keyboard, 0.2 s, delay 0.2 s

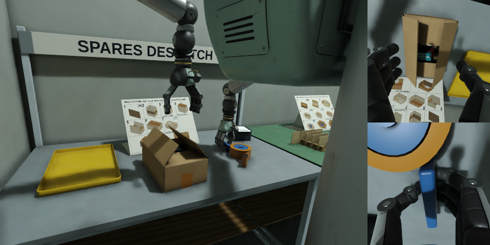R 246 396 1046, -1 100 1, -92 -1 -40, 16, tips 0 -17 144, 23 16 146, 0 16 146, -23 16 147. L -3 137 720, 0 100 0, -87 0 -49, 95, tips 0 57 145, 23 -55 147, 0 -56 147, -23 -55 147. Base. Camera 1247, 1 25 97, 100 -3 0

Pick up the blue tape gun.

R> d3 r20 s4 i5 j2 x15
